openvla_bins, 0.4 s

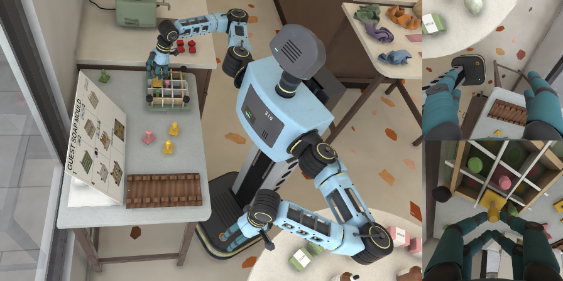R -249 -288 1441, -37 66 66, 59 71 -38, 14, tips 18 -13 130, 19 17 130, -19 4 130, -19 -7 130. L 107 293 1026, -16 56 81, -87 30 -38, 112, tips 19 66 131, 19 -66 131, -19 -66 131, -19 66 131. Base. Camera 2031, 16 -56 -81

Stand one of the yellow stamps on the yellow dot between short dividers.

127 129 130 128 127 125 1 128 128 128 128 128 128 128 128 128 128 128 128 128 128 128 128 128 128 255 128 128 128 128 128 128 128 128 128 128 128 128 128 128 128
